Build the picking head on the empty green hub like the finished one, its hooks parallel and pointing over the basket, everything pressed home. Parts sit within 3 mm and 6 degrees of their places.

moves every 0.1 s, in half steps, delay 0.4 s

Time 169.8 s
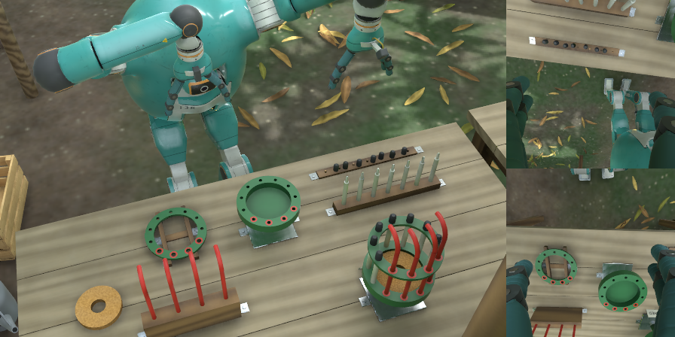C549 R455746517501600500593500537126t500425646i512574647m488574647e384702497 L554738529500600500407500463126t500575645i512426647m488426647e568707597

hold
B502502499
B507508496
B514516492
B521524488
B526529485
B527531484
B527530484
B525528486
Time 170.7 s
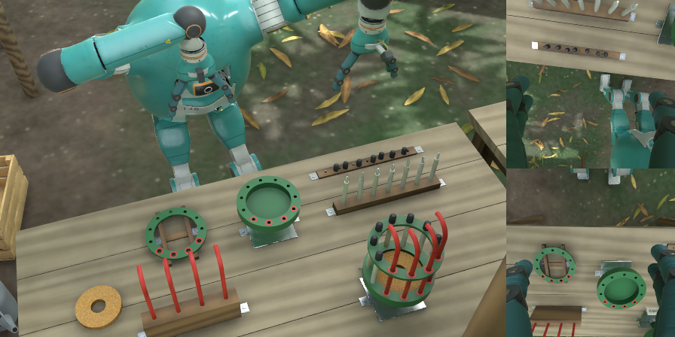C549 R459746515501600499593499535126t500425646i512574647m488574647e387702496 L558737525500600500406500465126t500575645i512426647m488426647e572707594

B520523488
B514517492
B507509495
hold
hold
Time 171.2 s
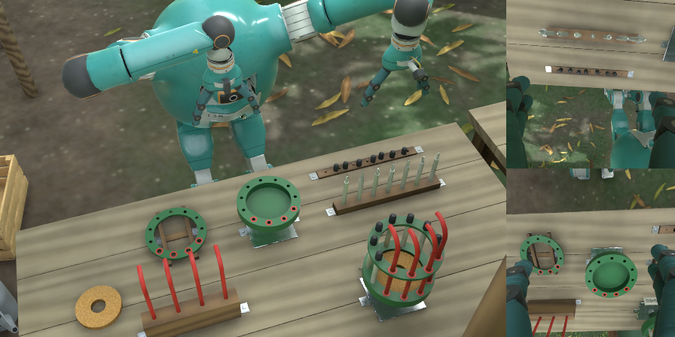C549 R474746506501600500595500530126t500425646i512574647m488574647e401702491 L574738510499600500405499470126t500575645i512426647m488426647e591707579

hold
hold
hold
hold
hold
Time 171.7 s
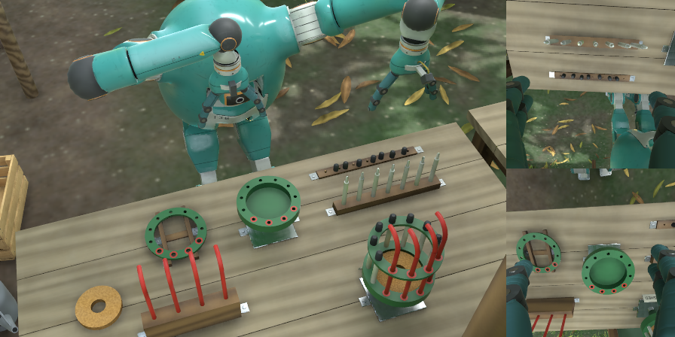C549 R477746505501600500596499529126t500425646i512574647m488574647e405702490 L576737508500600500404500471126t500575645i512426647m488426647e596707574

E497502
E481514
E458530
E443541
E448537
hold
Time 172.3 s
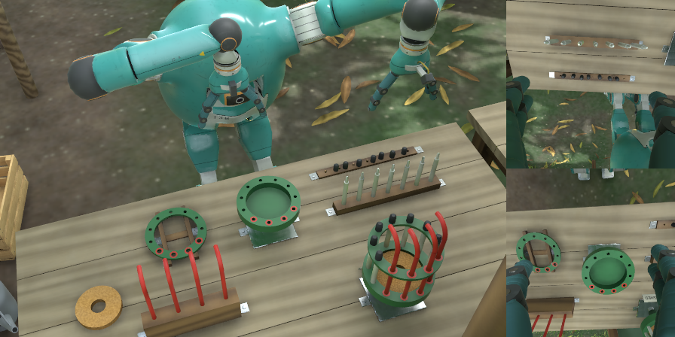C549 R477746505501600500596500529126t500425646i512574647m488574647e404702490 L576738507500600500404500471126t500575645i512426647m488426647e596707574

hold
hold
hold
hold
hold
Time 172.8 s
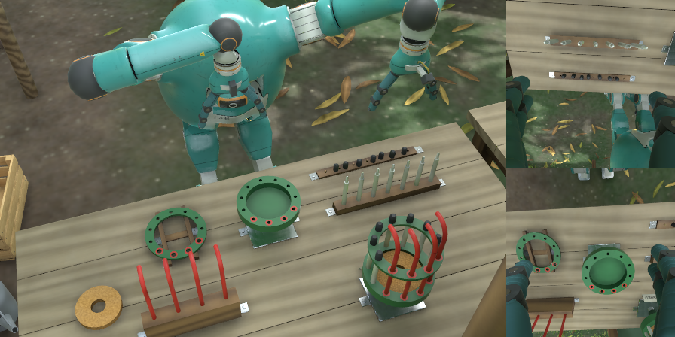C549 R477746505501600500596500529126t500425646i512574647m488574647e405702490 L577738507500600500404500471126t500575645i512426647m488426647e596707574

hold
R484506480500504500500t500508500i500492500m500492500 L509516485494496501500t500492500i500509500m500509500
R466514459500508500500t500512500i500488500m500488500 L521536466486492503500t500488500i500512500m500512500e514526503
R450520437500510500500t500511500i500489500m500489500 L535556449478488504500t500489500i500511500m500511500
R439524424500512500500t500509499i500490499m500490499 L544566440471486505500t500491499i500511499m500511499
R434526417500514500500t500507500i500489500m500489500 L554570439469484505500t500493500i500511500m500511500
R432528417498516500500t500506500i500489500m500489500e435528510 L560570441468484503500t500494500i500511500m500511500
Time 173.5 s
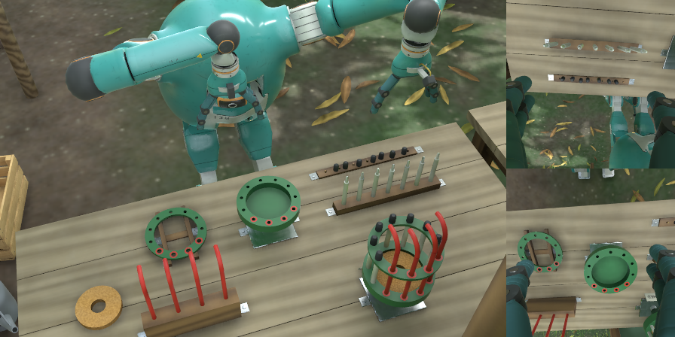C549 R475747502501600499596499527123t500429646i512569647m488569647e403703490 L578740505499600497405498470123t500571646i512431647m488431647e596707574

R432526417498516500500t500506500i500488500m500488500e443524513 L567568448466486499500t500494500i500512500m500512500
R432526417500516500500t500507500i500489500m500489500e451526511 L571566454464486497500t500493500i500512500m500512500
R432526417500514500500t500507500i500489500m500489500e457524512 L576564461462486494500t500492500i500512500m500512500
R434526417498514502500t500508500i500488500m500488500 L577560469463488492500t500492500i500512500m500512500
R432526415498516502500t500508500i500490500m500490500 L578552479463490490500t500491500i500512500m500512500
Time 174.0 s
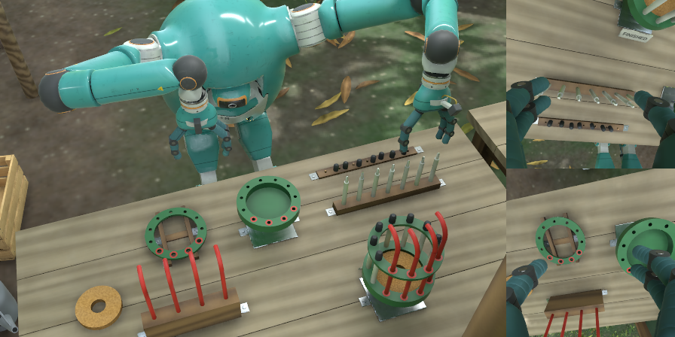C549 R458754481501600499599499515092t500443646i512552647m488552647e386712490 L591758489497596471410485459092t500558646i512448647m488448647e601717578

R432528415500516500500t500509500i500495500m500495500 L580548487463492488500t500491500i500512500m500512500
R434532417500516500500t500509500i500497500m500497500 L577542497463496486500t500491500i500512500m500512500
R435536420498516500500t500509500 L574536507463498484500t500490500i500512500m500512500
R437542422498516500500t500503499i500495499m500495499e492514499 L567528516465500483500t500488500i500505500m500505500
R439550424498514500500t500515497i500486497m500486497 L560522526466502481500t500488500i500505500m500505500
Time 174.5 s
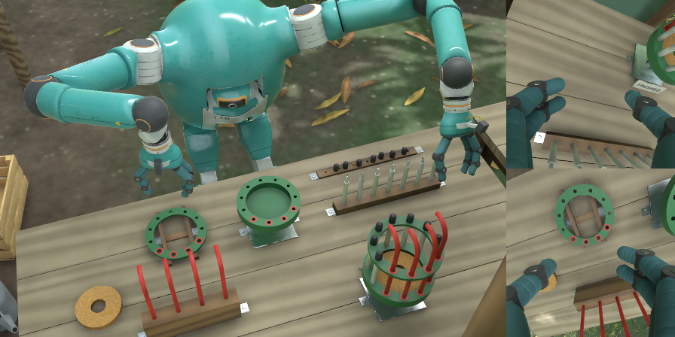C549 R439761458501600499600499500065t500454646i512536647m488536647e375718493 L612773479508581441413476456063t500546646i512466647m488466647e605724587

R443558426498508502500t500504499i500497499m500497499 L549514535468506481500t500488500
R446564433t500501501i500503501m500503501 L540510542470510481500t500496499i500505499m500505499
R457560444t500496501 L526502541473510483500t500485495i500513496m500513496
R466554457i500505501m500505501 L515498538479510486500t500497499i500502499m500502499
R469552463 L507496537483512486500t500486496i500508497m500508497
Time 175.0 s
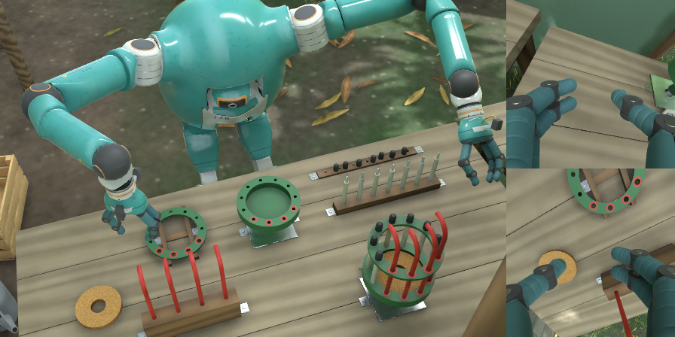C549 R422772437501600499599499487043t500467644i512528645m488528645e372724493 L631781482518556419410477464035t500530646i512477647m488477647e605729599

R468562459 L499494548481516486500t500503502i500493502m500493502
R462576452 L490492561479522486500t500503502i500494502m500494502
R466572457e519528486 L477486572477526484500
R475554469 L465484575479530486500
R486528483 L456482580481532488500
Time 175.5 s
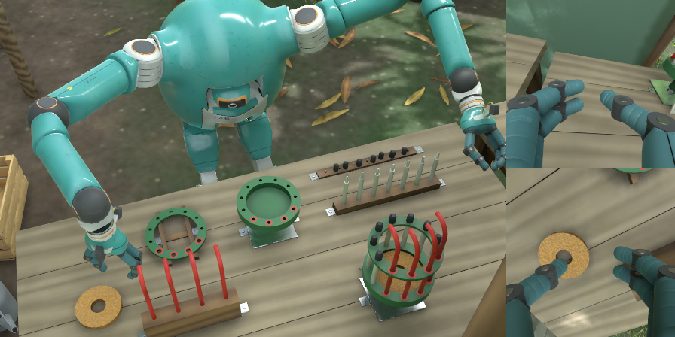C549 R411788423501600499599499486051t500465645i512534647m488534647e374731490 L636780493516535408404485477014t500517643i512486644m488486644e604729610

R495512493 L450482584485534491500
L442480583486534495500e474486540
L440486579486536497500e479490534
L446514557488530499500
R500500500 L457552528492524499500
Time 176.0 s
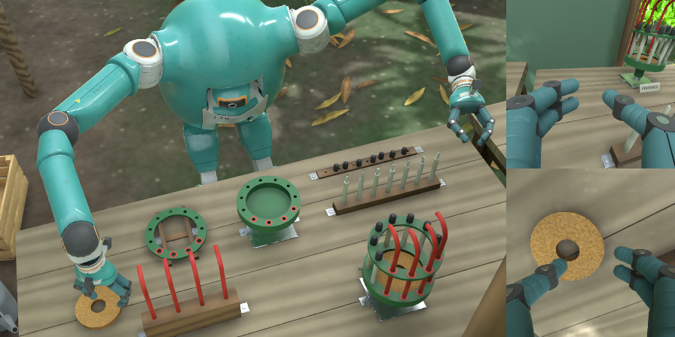C549 R404802415500600499599499486052t500465645i512534647m488534647e378738486 L627776513495516401400496505025t500522645i512479647m488479647e598725622

L473582491496516500500
L489592467
L497584464
L501564472
L501536486
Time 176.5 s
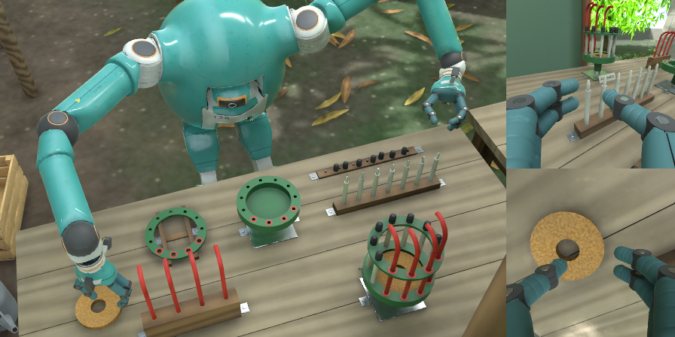C549 R404802415500600498599499486052t500465645i512534647m488534647e378738486 L613781528470507405405500531025t500522645i512479647m488479647e596724626

L501514494
hold
hold
R500518498
R500534498500502498500
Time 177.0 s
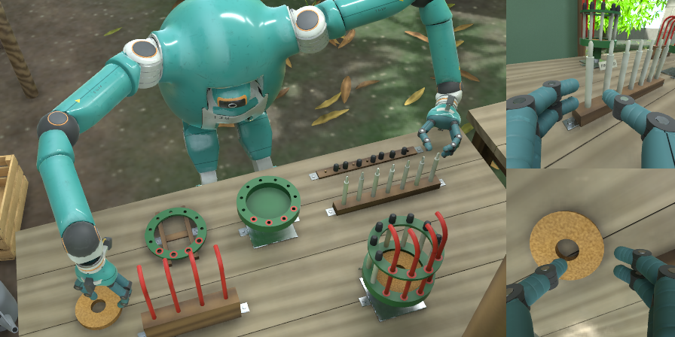C549 R404802415500600498599499486052t500465645i512534647m488534647e378738486 L612798521468506406405500532025t500522645i512479647m488479647e605731608

R500544500
R498544500t500504500i500496500m500496500
R500538500t500505500i500495500m500495500
R500528500i500495500m500495500
R500516500t500505500i500495500m500495500
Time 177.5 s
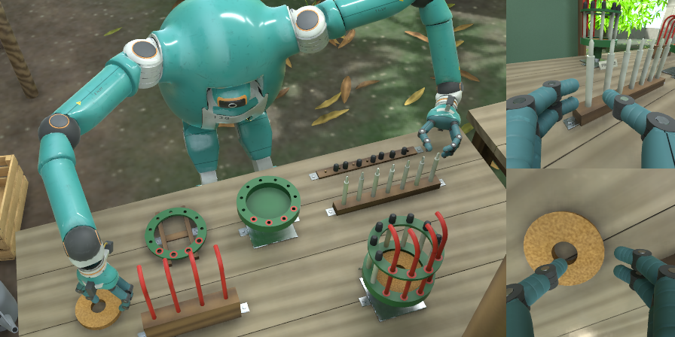C549 R404807414501600499599499486052t500465645i512534647m488534647e378740485 L612798521468507405405500532025t500522645i512479647m488479647e605731608

Rt500505500i500495500m500495500
Rt500505500i500495500m500495500
Rt500505500i500495500m500495500
Rt500505500i500495500m500495500
Rt500501500i500499500m500499500
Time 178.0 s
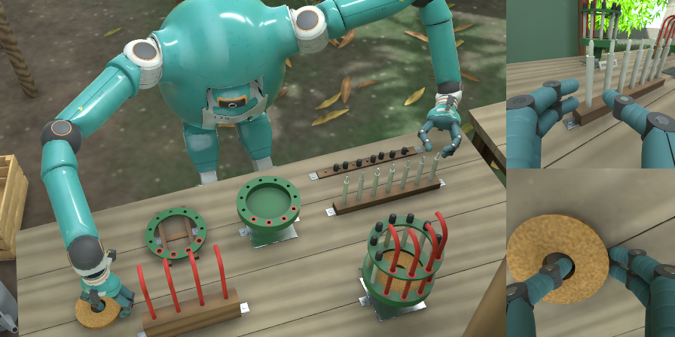C549 R404814414501600499599499486040t500471645i512528647m488528647e378744485 L612798521468507405405500532025t500522645i512479647m488479647e605731608

Rt500505498i500496498m500495498
Rt500511496i500491497m500491497
Rt500516494i500488496m500488496
Rt500515495
R500496500
R500476500
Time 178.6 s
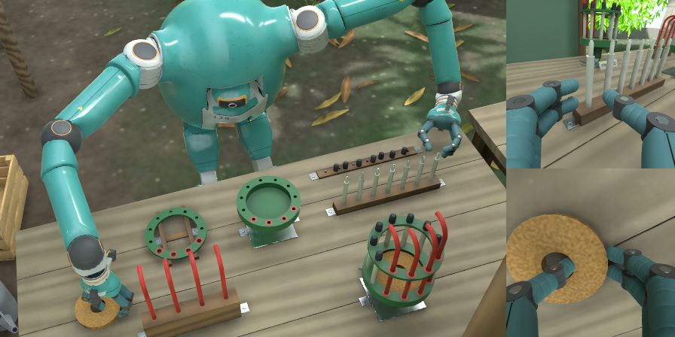C549 R404814414501600498599499486032t500475645i512524647m488524647e378744485 L612798521468507405405500532025t500522645i512479647m488479647e605731608

R504450500
R515428507
R528418519e495458508 Le500502500
R549424533e495456510
R568440545 Le498496498
